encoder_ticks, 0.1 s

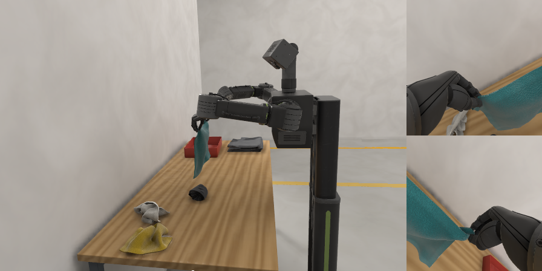R joints 124 77 -117 125 60 -63 53, 506 -315 367, 17 -9 -98, 99 2 17, 0, tips 11 35 102, 18 48 105, 3 47 104, -10 43 102, -24 45 92. L joints 101 13 -93 108 51 -81 107, 506 -94 366, 18 -25 -95, -98 -5 -17, 0, tips 13 -32 106, 19 -45 106, 4 -43 107, -10 -39 102, -23 -40 92. Torso joints 812. Base. Camera 157 1392 676, 21 -95 -22, -98 -20 -6
3459,2926,722,3468,2735,1326,2650,0,11,35,102,18,48,105,3,47,104,-10,43,102,-24,45,92,3198,2194,989,3276,2628,1128,3268,0,13,-32,106,19,-45,106,4,-43,107,-10,-39,102,-23,-40,92,812,0,0,2048

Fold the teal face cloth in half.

3459,2926,722,3467,2736,1326,2650,1,14,45,99,17,40,102,4,46,104,-10,43,102,-24,45,92,3198,2194,989,3276,2628,1128,3268,0,15,-53,98,17,-34,102,4,-36,104,-10,-39,102,-23,-40,92,812,0,-50,2048
